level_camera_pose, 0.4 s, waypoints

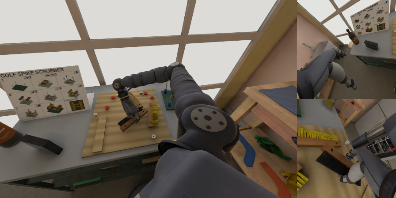R -98 535 379, -10 99 -10, 72 0 -70, 59, tips 15 9 124, 24 82 125, 6 82 125, -9 40 60, -21 40 54. L -463 144 -108, 0 100 0, 79 0 -61, 96, tips 15 12 123, 21 -106 124, 4 -106 125, -13 -107 122, -28 -104 102. Base. Head -52 44. Camera 606, 0 70 71, 100 0 0
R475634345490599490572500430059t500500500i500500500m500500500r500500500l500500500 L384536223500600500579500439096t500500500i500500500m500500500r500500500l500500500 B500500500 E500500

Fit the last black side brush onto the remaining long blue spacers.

R490626356487599496532500405044t501518499i499489499m500492499r499502497l500501498 L385536223500600500579500439096
